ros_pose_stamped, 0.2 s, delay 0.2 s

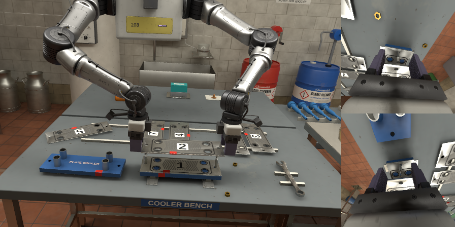R 506 -74 124, 0 -3 -100, -99 16 0, 59. L 556 249 126, -1 2 -100, 99 -16 -1, 59. Base. Camera 1358 -114 606, -91 17 -39, 16 99 5
right_pose: {position: {x: 0.5059, y: -0.0745, z: 0.1239}, orientation: {x: 0.647, y: -0.763, z: 0.009, w: 0.009}}
right_gripper: {position: 0.0593}
left_pose: {position: {x: 0.5564, y: 0.2492, z: 0.1256}, orientation: {x: -0.762, y: -0.648, z: -0.002, w: 0.008}}
left_gripper: {position: 0.0592}
base: {forward: 0.0000, left: 0.0000, turn_left: 0.000}

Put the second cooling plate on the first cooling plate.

right_pose: {position: {x: 0.5066, y: -0.0645, z: 0.1262}, orientation: {x: 0.643, y: -0.766, z: 0.000, w: 0.001}}
right_gripper: {position: 0.0591}
left_pose: {position: {x: 0.5590, y: 0.2401, z: 0.1254}, orientation: {x: -0.763, y: -0.646, z: 0.001, w: 0.000}}
left_gripper: {position: 0.0591}
